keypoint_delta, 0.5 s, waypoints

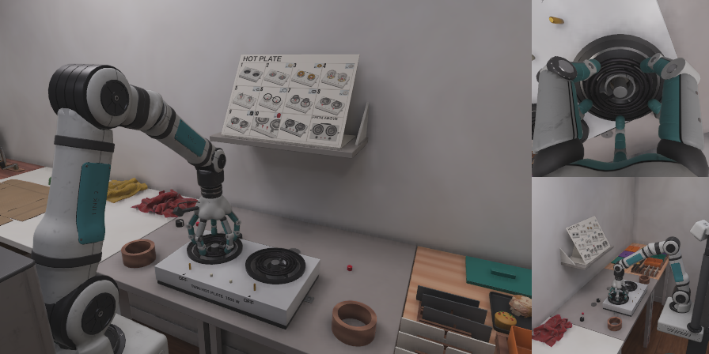R -153 525 924, 0 100 1, 45 -1 89, 99, tips 0 -58 146, 55 -18 147, 34 46 146, -34 46 146, -55 -18 146. Base. Camera 609, 0 33 94, 100 1 0

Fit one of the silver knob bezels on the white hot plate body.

R500493500501499502497502494t500502501i499501500m500501500r501500500l502501501 B500500500
